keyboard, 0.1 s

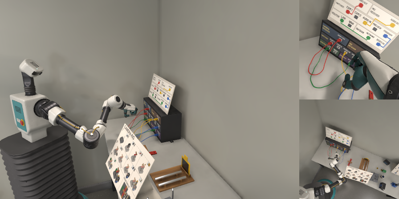R -153 626 1389, 9 96 26, 88 -20 44, 20, tips 17 22 106, 17 71 108, 6 43 74, -10 40 66, -21 39 59. Base. Camera 824, -1 33 94, 100 2 0

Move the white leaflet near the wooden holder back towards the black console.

> r2
